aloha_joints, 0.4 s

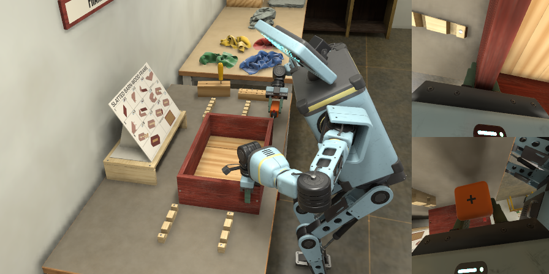R joints 123 118 -115 130 127 -62 92, 254 -353 73, 10 76 -65, -99 14 0, 42. L joints 124 74 -102 131 -95 83 50, 382 321 73, 1 0 -100, -14 -99 0, 19. Torso joints 368. Base. Camera 390 1494 1117, 10 -83 -55, -99 -10 -3
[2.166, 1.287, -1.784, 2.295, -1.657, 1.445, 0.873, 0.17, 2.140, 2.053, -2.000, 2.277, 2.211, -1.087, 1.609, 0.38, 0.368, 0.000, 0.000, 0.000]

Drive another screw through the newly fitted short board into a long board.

[2.165, 1.288, -1.784, 2.294, -1.657, 1.444, 0.871, 0.00, 2.134, 2.043, -2.010, 2.289, 2.205, -1.063, 1.615, 0.29, 0.368, 0.000, 0.000, 0.000]
